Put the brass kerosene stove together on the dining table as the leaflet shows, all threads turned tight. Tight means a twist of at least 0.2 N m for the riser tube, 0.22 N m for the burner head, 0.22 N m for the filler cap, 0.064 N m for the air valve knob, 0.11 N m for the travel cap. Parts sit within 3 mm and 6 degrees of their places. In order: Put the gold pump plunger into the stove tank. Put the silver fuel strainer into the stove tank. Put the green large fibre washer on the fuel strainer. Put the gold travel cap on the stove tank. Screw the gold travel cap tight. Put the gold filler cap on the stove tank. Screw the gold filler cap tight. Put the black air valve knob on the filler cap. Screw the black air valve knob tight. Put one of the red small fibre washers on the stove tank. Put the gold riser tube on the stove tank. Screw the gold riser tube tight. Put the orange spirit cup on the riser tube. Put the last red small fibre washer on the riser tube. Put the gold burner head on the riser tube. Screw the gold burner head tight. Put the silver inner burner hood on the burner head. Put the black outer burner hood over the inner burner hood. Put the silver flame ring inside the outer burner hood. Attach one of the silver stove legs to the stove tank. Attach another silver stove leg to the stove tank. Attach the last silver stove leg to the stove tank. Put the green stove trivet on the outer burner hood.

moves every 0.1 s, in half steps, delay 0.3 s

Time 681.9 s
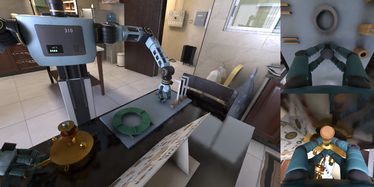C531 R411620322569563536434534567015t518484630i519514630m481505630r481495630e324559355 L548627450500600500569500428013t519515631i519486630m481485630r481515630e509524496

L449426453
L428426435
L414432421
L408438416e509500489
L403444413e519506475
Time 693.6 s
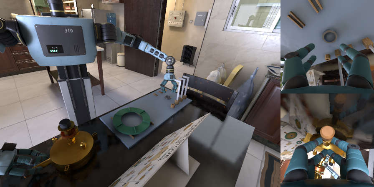C531 R411620322569563536434534567014t518484630i519515630m481505630r481495630e324559355 L560616461503594465599502514061t519539631i519461631m481462631r481539631e492539510

hold
hold
hold
hold
hold
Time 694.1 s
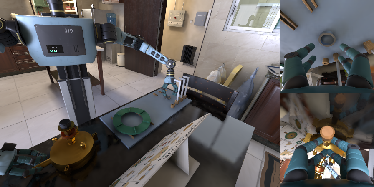C531 R411620322569563536434534567014t518484630i519515630m481505630r481495630e324559355 L561620460505594466599501515061t519539631i519461631m481462631r481539631e494540508

L496498501
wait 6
L498504502
L500512500
L500522500500500498500
L500530500
L498528502
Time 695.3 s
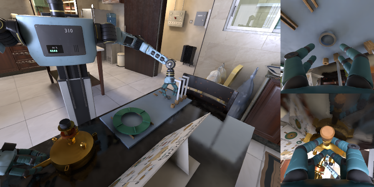C531 R411620322569563536434534567014t518484630i519515630m481505630r481495630e324559355 L561621460505594466599501515061t519539631i519461631m481462631r481539631e494539508

L498522502
hold
L498504502
hold
Lt500495500i500505500m500505500r500495500
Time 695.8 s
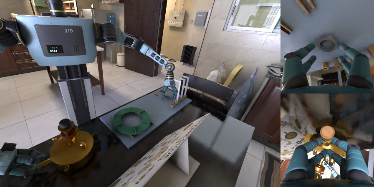C531 R411620322569563536434534567014t518484630i519515630m481505630r481495630e324559355 L561626460505594466599500515061t519539631i519461631m481462631r481539631e495541507

hold
Li500505500r500495500
Lt500498500m500503500r500497500
Lt500494499i500509499m500509499r500491499
Li500510499m500509499r500491499
Lt500493499i500510499m500509499r500492499
Lt500494500i500509499m500507499r500493499
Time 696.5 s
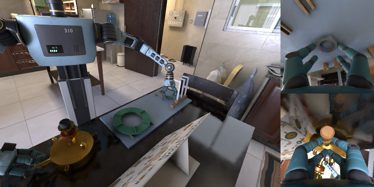C531 R411620322569563536434534567014t518484630i519515630m481505630r481495630e324559355 L561626460505594466599500515054t518535631i519464631m481466631r481534631e495541507

Lt500493500i500509499m500505499
Li500510499m500504499r500496499
hold
Lr500498500
hold
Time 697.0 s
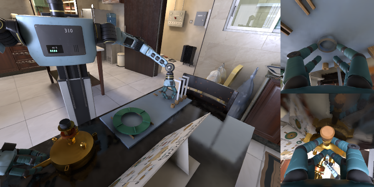C531 R411620322569563536434534567014t518484630i519515630m481505630r481495630e324559355 L561626460505594466599500515045t518530631i519469630m481477630r481523630e495541507

hold
L498490500
L496476501e495496507
L481454495e479488521
L463438483e472480528
L444430457e472470530
L434428430e479472523
L427434407e490476514
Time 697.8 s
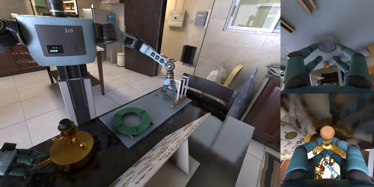C531 R411620322569563536434534567014t518484630i519515630m481505630r481495630e324559355 L560623460505594466599500515045t518530631i519469631m481479629r481520630e494540508

L427440397e504482501
L424446391e515482494
L424452389e526488484
L424454387e535488477
L424456389e542490470
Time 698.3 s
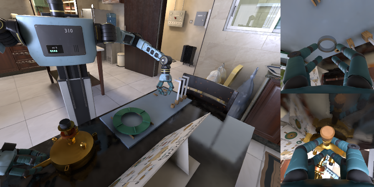C531 R411620322569563536434534567014t518484630i519515630m481505630r481495630e324559355 L548609445506594467599499515044t518530631i519469631m481479629r481520630e490535513

L422458390498504502500e549494461
L420458392498506502500e556494450
L418460392500510500500e562488441
L417460394500512500500e567482428
L415460395500516500500e569478416
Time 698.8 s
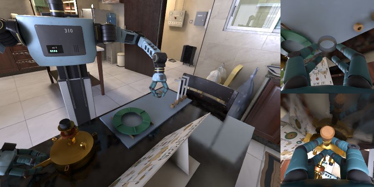C531 R411620322569563536434534567014t518484630i519515630m481505630r481495630e324559355 L532600422506594467599499515044t518530631i519469631m481479629r481520630e497532508

L413460397500516500500
L411460399500518502500
L408460402498518502500
L406460406498520502500
L402462409498520500500
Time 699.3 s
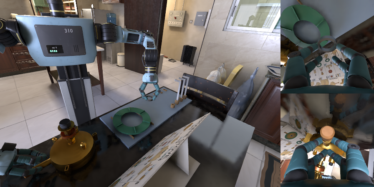C531 R411620322569563536434534567014t518484630i519515630m481505630r481495630e324559355 L515592399503594467600499506044t518530631i519469631m481479629r481520630e511528493

L399462411498520500500e527452373
L395462412498520500500e513446365
L393462414498520502500
L392462418498520502500
L390462420498520502500
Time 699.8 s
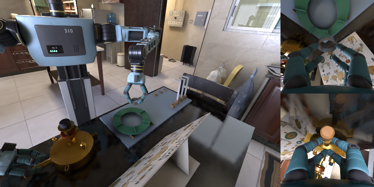C531 R411620322569563536434534567014t518484630i519515630m481505630r481495630e324559355 L495584378498595467600499493044t518530631i519469631m481479629r481520630e521520468

L388464423498520500500
L387466425498520500500
L385468427498520502500e449470384
Rt501513495i499478489 L381470430496518503500
Ri499478489 L379474430496516503500
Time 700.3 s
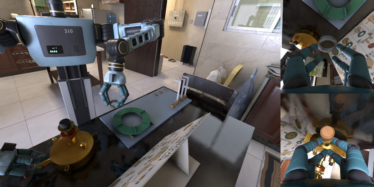C531 R411620322569563536434534567014t518484630i519515630m481505630r481495630e324559355 L473576360494595468598499479044t518530631i519469631m481479629r481520630e519510440

Ri499478489 L377480432496514503500
Ri499478489 L380490436496514503500
L396512446
L418530459
L450538477498504500500
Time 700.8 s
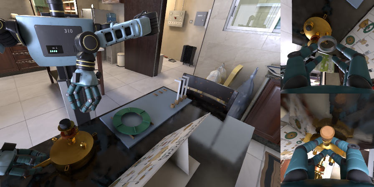C531 R411620322569563536434534567014t519484630i519515630m481505630r481495630e324559355 L448571345489594469594500467044t518530631i519469631m481479629r481520630e506505416

L476536489498502500500e479512479
L496524499
L500512502
hold
hold
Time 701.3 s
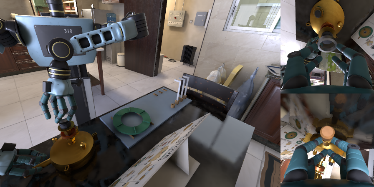C531 R411620322569563536434534567014t519484630i519515630m481505630r481495630e324559355 L432576336488594469593500462044t518530631i519469631m481479629r481520630e495507403

hold
hold
hold
L502498502
hold
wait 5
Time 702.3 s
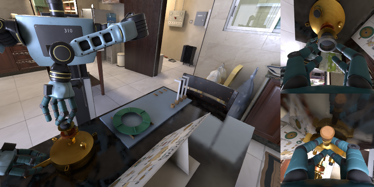C531 R411620322569563536434534567014t519484630i519514630m481505630r481495630e324559355 L432578336487594468593500462044t518530631i519469631m481479629r481520630e495507403

L501500504
L501502504
L501504504
L501504504
L501506504
L501508504
L500512502
L498512502
L498514502
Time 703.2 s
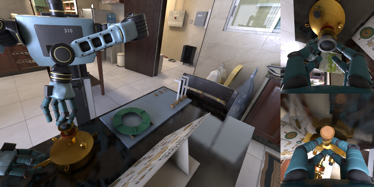C531 R411620322569563536434534567014t519484630i519514630m481505630r481495630e324559355 L432579337487594468593500462044t518530631i519469631m481479629r481520630e495508403

L501514504
L501514504
L500512502
L500512502
L500512502
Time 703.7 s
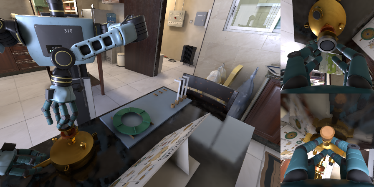C531 R411620322569563536434534567014t519484630i519514630m481505630r481495630e324559355 L432582337487594468593500462044t518530631i519469631m481479629r481520630e495509402

L500512502
L500508502
hold
hold
Lt500495499i500507499
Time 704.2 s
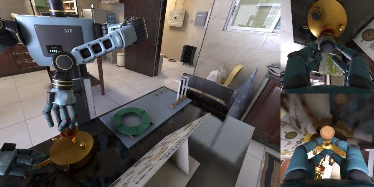C531 R411620322569563536434534567014t519484630i519514630m481505630r481495630e324559355 L432585336487594468593500462044t518530631i519469631m481479629r481520630e494511402

Lt500498500i500503500
Lt500501500i500499500m500499500r500501500
Lt500503500i500497500m500496500r500504500
Lt500505500i500495500m500494500r500506500
Lt500508500i500492500m500487501r500513501
Lt500504500i500495500m500488501r500512501
Li500499500r500510501
Lm500495501
Rt499513495i501478489
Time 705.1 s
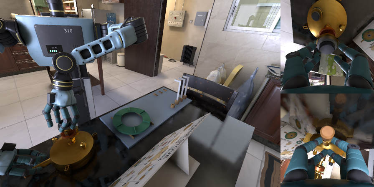C531 R411620322569563536434534567014t519484630i519514630m481505630r481495630e324559355 L432585336487594468593500462058t518537631i519463631m481471630r481529630e494511402

Ri501478489
Ri501478489
Ri501478489
Ri501478489
Ri501478489
Ri501478489 L501492504
Ri501478489 L503478504
Ri501478489 L516462516500504498500t500488500i500512500m500512500r500488500
L541448537499510496500
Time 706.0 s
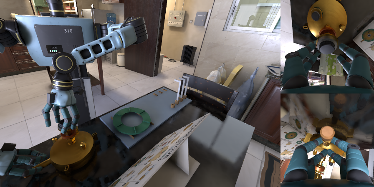C531 R411620322569563536434534567014t518484630i519514630m481505630r481495630e324559355 L432585336487594468593500462058t518537631i519463631m481464631r481536631e494511402

L573444562499518494500t500488500i500512500m500512500r500488500
L601450585501528490500t500498500i500505500m500504500r500496500
L619460601502536486500t500495499i500507499m500507499r500494499e587480619
L628472607503544481500t500495500i500505500m500505500r500496500
L631480611503550479500i500505500r500495500
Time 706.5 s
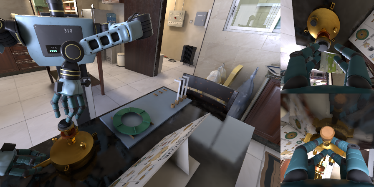C531 R411620322569563536434534567014t518484630i519514630m481505630r481495630e324559355 L440576343488594468590497456034t518525631i519474631m481475631r481525631e500507408

L631486611505554479500t500498499i500504499m500504499r500497499
L631488613505556479500t500494498i500509497m500509497r500491497
L631492613507558479500t500499500i500501500m500501500r500499500
L631494613507562479500r500501501
L631494611507564479500
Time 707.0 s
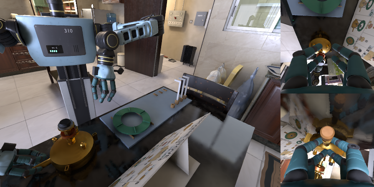C531 R411620322569563536434534567014t518484630i519514630m481505630r481495630e324559355 L467571365490596473569487429023t518520631i519481631m481481631r481519630e518507437

L631494611509564479500
L631496611509566479500
L631496613509566481500m500499500
L631496613509566481500e459554595
L633496613510566482500e458552578
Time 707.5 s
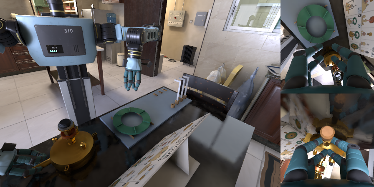C531 R411620322569563536434534567014t518484630i519514630m481505630r481495630e324559355 L494569388493598480529482406021t518519631i519482631m481482631r481519631e520518470

L631498613510566484500e459548566
L631500613510564484500e463536552
L631500613510562486500e468524543
L631502613510558486500e476514530
L631504613512556488500e483510521
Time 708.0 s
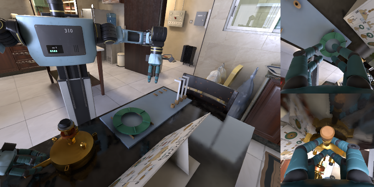C531 R411620322569563536434534567014t518484630i519515630m481505630r481495630e324559355 L522569411497599487480486403021t518519631i519481631m481481631r481519631e512529491

L631510613511552488500
L631514613511550490500
L622526606509542491500
L608540594507532493500e505494495
L578548570505520493500e503500495
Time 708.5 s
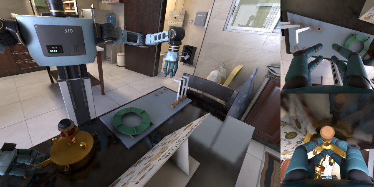C531 R411620322569563536434534567014t518484630i519515630m481505630r481495630e324559355 L550570434500600493442494419021t518519631i519481631m481481631r481519631e506533498

L546548542e503504495
L519538522503506495500
L505522509
hold
hold
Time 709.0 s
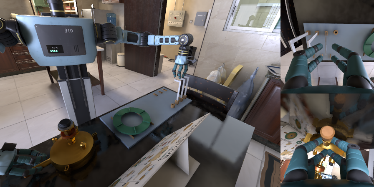C531 R411620322569563536434534568014t518484630i519515630m481505630r481495630e324559355 L568579450502600496428499431021t518519631i519481631m481481631r481519631e506532498

hold
hold
hold
hold
L496498501
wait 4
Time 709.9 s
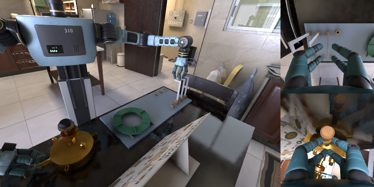C531 R411620322569563536434534567014t518484630i519515630m481505630r481495630e324559355 L569581450503600497427500432021t518519631i519481631m481481631r481519631e506533498

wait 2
L496504503498498498500
L493510505497496496500
L493520505497496496500
L495528505
L498530502
L498524502
hold
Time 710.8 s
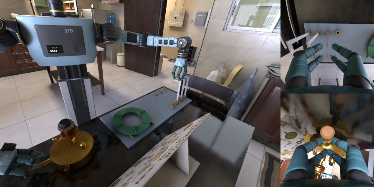C531 R411620322569563536434534567014t518484630i519515630m481505630r481495630e324559355 L568582450505600496428501430021t518519631i519481631m481481631r481519631e505533500

hold
hold
Lt500495500i500504500m500505500r500496500
hold
Lt500495500i500505500r500496500
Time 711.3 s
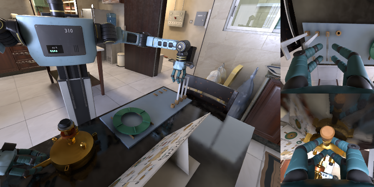C531 R411620322569563536434534567014t518484630i519515630m481505630r481495630e324559355 L568587451505600496429501430021t518519631i519481631m481481631r481519631e505534500

Lt500495500i500505500m500505500r500496500
Lt500495500i500504500m500505500r500496500
Lt500495500i500505500r500496500
Lt500495500i500505500m500505500r500496500
Lt500495500m500505500r500496500
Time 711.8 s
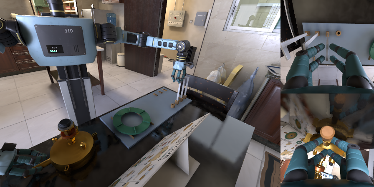C531 R411620322569563536434534567014t518484630i519515630m481505630r481495630e324559355 L568587451505600496429501430009t518512631i519487631m481487631r481514631e505534500

Lt500501500i500499500m500499500r500496500
Lt500501500i500499500m500499500r500496501
Lt500495498i500507497m500506497r500496498
Lt500488495i500516493m500516493r500488494
Lt500484492i500523488m500523488r500481488
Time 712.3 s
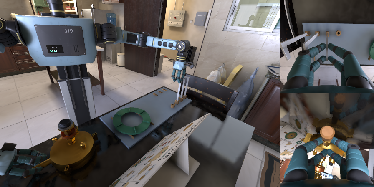C531 R411620322569563536434534567014t518484630i519515630m481505630r481495630e324559355 L568587451505600496428501430003t518509632i519489632m481490632r481509631e505534500

Lt500484492i500523488m500523488r500479488
hold
Lt500485493r500480489
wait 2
L496488503
L496472503
L492444501e500500500
L485422496e502500498
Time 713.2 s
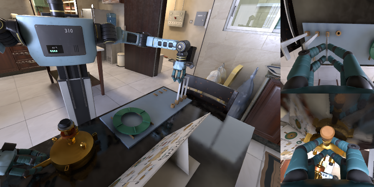C531 R411620322569563536434534567014t518484630i519515630m481505630r481495630e324559355 L568587451505600496428501430000t518506631i519491631m481492631r481507630e505534500

L462416473500502500500e502500498
L436424446500504500500e505496495
L415442423500506500500e509494491
L403456413500508502500e514494484
L400468407502510502500
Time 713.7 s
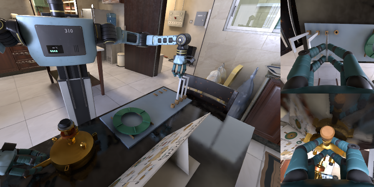C531 R411620322569563536434534567014t518484630i519515630m481505630r481495630e324559355 L566576449505600496428501430000t518506631i519491631m481492631r481507630e505534500

L398474405502512502500
L396480403500512502500
L395484401500514502500
L395486401500514502500
L395488401501514504500
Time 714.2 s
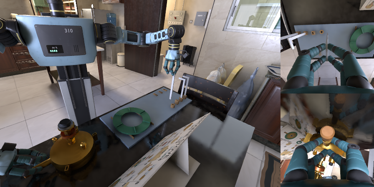C531 R411620322569563536434534567014t518484630i519515630m481505630r481495630e324559355 L547566431506600496424502435000t518506631i519491631m481492631r481507630e507532497

L395488401501514504500
Rt501512495i499478489 L396490403501516504500
Ri499478489 L396490403500516502500
Ri499478489 L395490401500516502500
Ri499478489 L395490401500516502500e522448386
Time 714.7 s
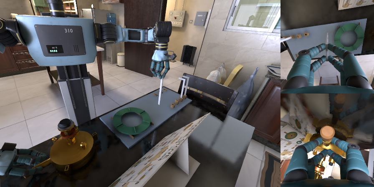C531 R411620322569563536434534567014t518484630i519515630m481505630r481495630e324559355 L526563410505600497418502442000t518506631i519491631m481492631r481507630e515524486

L395492400500516502500e513444379
L395492401500516502500t500485492i500523487r500481489e500440373
L395492401500516502500
L396490403500514502500
L395490401498514502500
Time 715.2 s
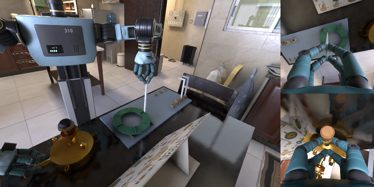C531 R411620322569563536434534567014t519484630i519515630m481505630r481495630e324559355 L505562389504600498412503453000t518506631i519491631m481492631r481507630e521514464

L395492401498516502500
L395494401498516502500
L395496401498516502500
L395496401498514502500e427484383
L395496401498514502500
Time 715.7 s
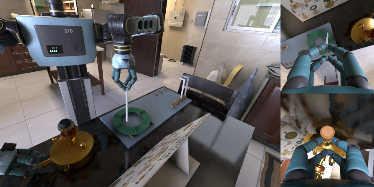C531 R411620322569563536434534567014t519484630i519514630m481505630r481495630e324559355 L484560368503600500407503462000t518506631i519491631m481492631r481507630e517505436

L395498401498512502500
L397502401498512502500
L397506401498512500500
L398514403498512500500
L400522407498510500500
